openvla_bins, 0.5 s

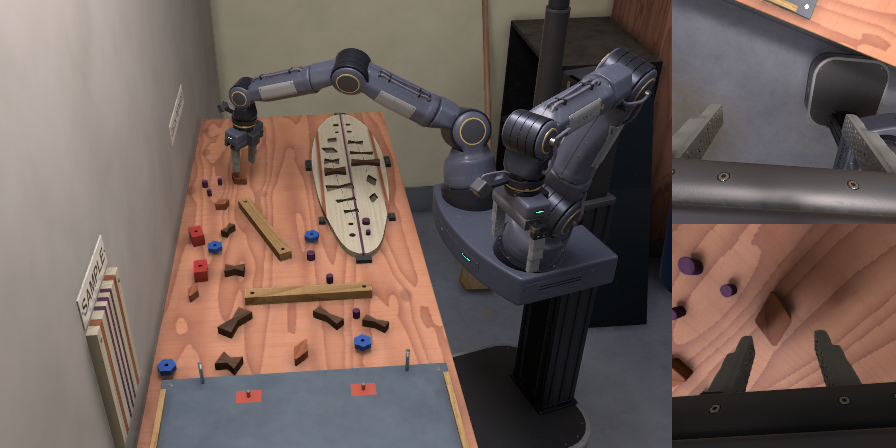R -263 -175 2147, -8 79 61, 59 -45 67, 55. L 319 41 1341, 2 84 55, -33 -51 80, 110. Base. Camera 1080, -2 -84 -54

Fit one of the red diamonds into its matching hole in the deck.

118 133 130 129 133 133 127 128 128 128 128 128 128 255 128 128 128
